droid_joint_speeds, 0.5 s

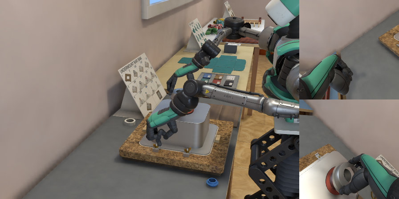R joints 104 38 -99 123 55 -76 83, 448 -23 1018, 4 0 -100, 99 16 4, 83, tips 14 -2 125, 22 96 127, 4 95 126, -13 94 122, -28 96 107. L joints 105 103 -102 124 69 -57 32, 421 415 1003, 1 0 -100, -100 -9 -1, 0, tips 22 -44 81, 17 -48 125, 6 -43 75, -10 -40 66, -22 -38 60. Torso joints 289. Base. Camera 167 1330 1513, 28 -89 -36, -95 -30 0

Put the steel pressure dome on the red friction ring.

[-0.04, -0.02, -0.03, 0.00, -0.08, 0.01, 0.05, 0.29, 0.000, 0.000, 0.000, 0.000, 0.000, 0.000, 0.000, 0.000, 0.000, 0.000, 0.000, 0.000, 0.000, 0.000, 0.000, 0.00, 0.00, 0.00, 0.00, 0.00, 0.00, 0.00, 1.00, 0.000, 0.000, 0.000, 0.000, 0.000, 0.000, 0.000, 0.000, 0.000, 0.000, 0.000, 0.000, 0.000, 0.000, 0.000, 0.000, 0.000, 0.000, 0.000]
